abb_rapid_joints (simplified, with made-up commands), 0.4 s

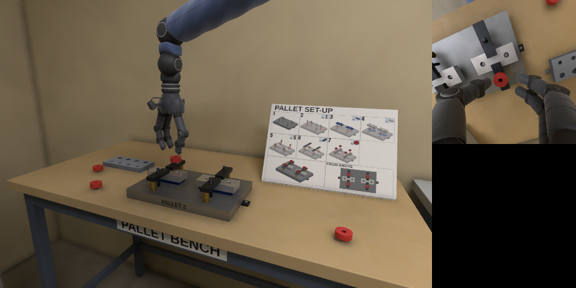R joints 93 52 -109 115 -74 -5 104, 660 -308 998, 0 1 -100, 67 74 0, 49, tips 0 -37 177, 15 35 178, -15 35 178. Torso joints 869. Base. Camera -188 -543 1239, 96 10 -26, 10 -99 1
MoveAbsJ [93.1,51.9,-109.3,114.5,-73.6,-5.4,103.5], v10, fine, tool0;
g_MoveTo 48.9;
Set_thumb [0.0,-36.7,176.8];
Set_index [15.2,34.7,177.9];
Set_middle [-15.2,34.6,178.1];
Set_torso [869.0];
Set_base [0.0,0.0,0.0];

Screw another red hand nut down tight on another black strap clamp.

MoveAbsJ [96.7,42.3,-114.3,112.9,-70.0,-3.1,76.2], v300, fine, tool0;
g_MoveTo 50.0;
Set_thumb [0.0,-37.4,176.7];
Set_index [15.2,35.7,177.8];
Set_middle [-15.2,35.4,178.0];
Set_torso [870.9];
Set_base [-0.1,0.0,0.0];
